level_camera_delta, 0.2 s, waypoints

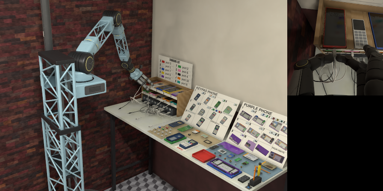R 8 888 2735, 52 79 31, 59 -7 -81, 4, tips 0 -16 157, 30 94 176, 0 12 161, -30 95 177. Camera 1063, 0 34 94, 100 -1 0

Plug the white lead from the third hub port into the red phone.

R503500501501500500496t500504497i500500500m500491495r500500500
